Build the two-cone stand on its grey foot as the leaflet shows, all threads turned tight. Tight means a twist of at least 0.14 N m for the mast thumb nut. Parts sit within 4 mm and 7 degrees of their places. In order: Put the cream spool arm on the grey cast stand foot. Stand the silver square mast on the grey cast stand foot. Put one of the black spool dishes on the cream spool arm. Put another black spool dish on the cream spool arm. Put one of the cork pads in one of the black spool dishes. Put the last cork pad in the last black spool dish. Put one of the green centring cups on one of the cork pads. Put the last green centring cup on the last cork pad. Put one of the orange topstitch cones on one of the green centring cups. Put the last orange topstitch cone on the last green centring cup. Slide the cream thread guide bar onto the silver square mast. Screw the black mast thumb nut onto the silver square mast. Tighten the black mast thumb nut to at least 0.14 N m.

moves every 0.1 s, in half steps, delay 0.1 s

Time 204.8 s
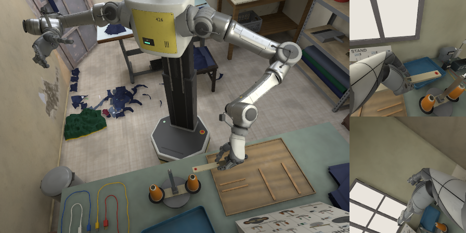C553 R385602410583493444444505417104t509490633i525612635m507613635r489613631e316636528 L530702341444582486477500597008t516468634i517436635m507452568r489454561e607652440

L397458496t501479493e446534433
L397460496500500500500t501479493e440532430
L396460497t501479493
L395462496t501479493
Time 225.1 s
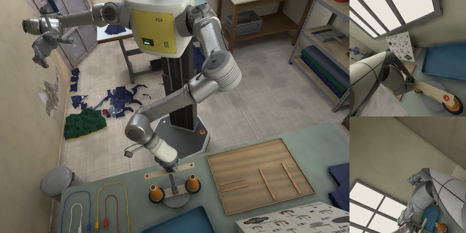C553 R384602410583492444444505417104t509490633i525612635m507613635r489613631e316635529 L479700337500600500410501545011t515469634i517431635m507451568r488454560e530613381

L505500503502536501500
L504500500502550501500
L504500500500572500500e548490508
L503500499499596502500
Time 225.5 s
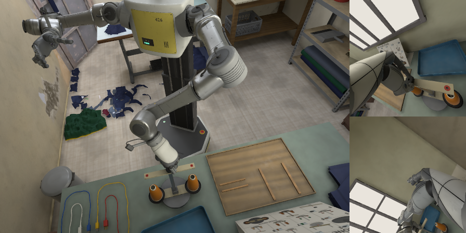C553 R384602410583492444444505417104t509490633i525612635m507613635r489613631e316635529 L479700337501600501427500568011t515469634i517431635m507451568r488454560e534610382

L502500501501610503500e590486523
L503500502501614503500
L503500502499614502500
L504500500499614502500e575492530
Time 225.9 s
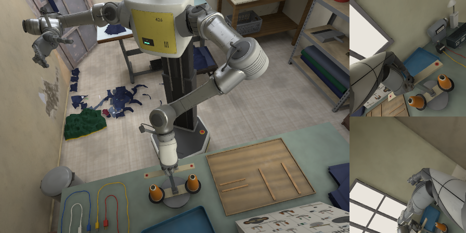C553 R384602410583492444444505417104t509490633i525612635m507613635r489613631e316635529 L478700337501600501495499600011t515469634i517431635m507451568r488454560e550607386

L503500502501614503500
L501500503503616504500
L501502503503614504500e468436500
L498502499500610504500
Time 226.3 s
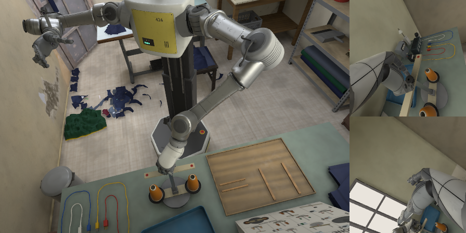C553 R384602410583492444444505417104t509490633i525612635m507613635r489613631e316635529 L478700337502600501569498572011t515469634i517432635m507451568r488454560e561603391

L500496496498598503500e399438480
L502496497499580502500e430488482
L507502504504570497500e457520483
L506500506503570499500e466540479
